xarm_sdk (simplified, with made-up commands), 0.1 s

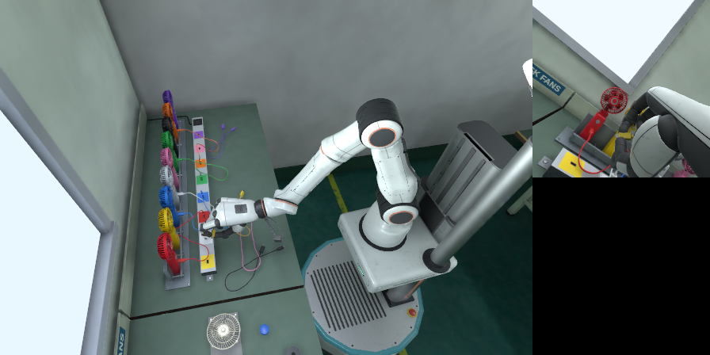R 672 -114 147, 63 -8 -77, 77 -4 64, 0, tips 24 53 154, 27 81 156, 9 65 89, -14 61 79, -32 59 72. Base. Camera 615 476 1137, -15 -62 -77, -97 25 -1
arm.set_servo_cartesian([672.2, -114.2, 146.8, 140.5, 2.1, 85.1])
arm.set_gripper_position(0)
arm.move_thumb(24.2, 53.4, 154.1)
arm.move_index(26.6, 81.1, 156.2)
arm.move_middle(9.3, 64.6, 89.0)
arm.move_ring(-14.4, 61.0, 79.1)
arm.move_little(-31.6, 59.5, 71.7)
base.move(0.0, 0.0, 0.0)

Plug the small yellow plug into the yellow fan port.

arm.set_servo_cartesian([665.4, -105.7, 142.0, 141.2, 5.0, 94.2])
arm.move_thumb(25.9, 63.4, 149.4)
arm.move_index(27.6, 71.4, 150.8)
arm.move_middle(9.3, 64.5, 89.1)
arm.move_ring(-14.5, 61.4, 78.6)
arm.move_little(-31.1, 59.5, 71.8)
base.move(0.0, -0.2, 0.0)
